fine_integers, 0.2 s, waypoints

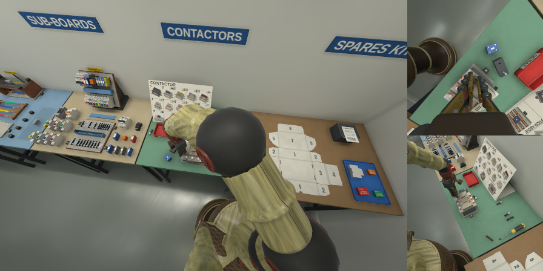R 269 479 131, 0 0 -100, 47 88 -1, 8. Camera 33 226 933, 43 20 -88, 43 -90 0
26859,47879,13146,-7531,-30489,85,785

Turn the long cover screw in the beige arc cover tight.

27094,48152,13272,-15668,-27274,12,544
